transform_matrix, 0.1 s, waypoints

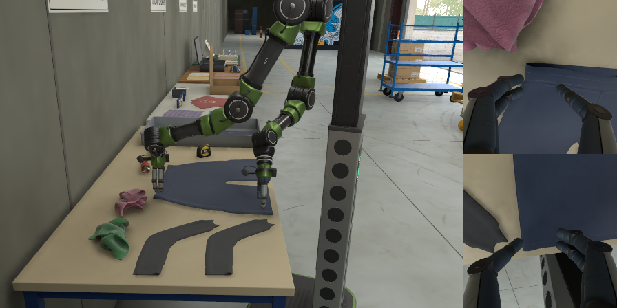R 150 231 870, 3 -7 -100, 34 -94 7, 52, tips 0 -35 145, 12 34 146, -12 34 146. L 574 269 881, 2 -7 -100, 34 -94 7, 51, tips 0 35 145, 12 -34 146, -12 -34 146. Base. Camera -242 1648 1556, 33 -89 -32, -94 -35 2
right matrix: 0.941 0.338 0.029 0.150 0.339 -0.938 -0.067 0.231 0.004 0.073 -0.997 0.870; gripper: 0.052; thumb: 0.000 -0.035 0.145; index: 0.012 0.034 0.146; middle: -0.012 0.034 0.146
left matrix: 0.940 0.341 0.022 0.574 0.342 -0.937 -0.069 0.269 -0.003 0.072 -0.997 0.881; gripper: 0.051; thumb: 0.000 0.035 0.145; index: 0.012 -0.034 0.146; middle: -0.012 -0.034 0.146
base: 0.000 0.000 0.000

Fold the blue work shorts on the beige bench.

right matrix: 0.941 0.338 0.028 0.148 0.340 -0.938 -0.067 0.231 0.004 0.072 -0.997 0.869
left matrix: 0.940 0.341 0.022 0.574 0.342 -0.937 -0.070 0.269 -0.003 0.073 -0.997 0.878; gripper: 0.052; index: 0.012 -0.034 0.147; middle: -0.012 -0.034 0.147
base: 0.000 -0.001 0.000
